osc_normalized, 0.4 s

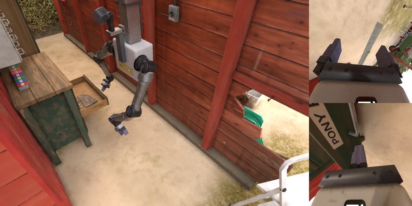R 89 -583 423, 69 -2 -72, -72 2 -69, 0. L 270 119 402, -13 65 -75, -6 75 66, 94. Base. Camera 809 1194 1830, -49 -56 -67, -75 66 -2

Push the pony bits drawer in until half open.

[0.177, -0.006, -0.002, 0.000, 0.000, 0.000, 0.99, 0.000, 0.000, 0.000, 0.000, 0.000, 0.000, -1.00, 0.000, 0.000, 0.000]
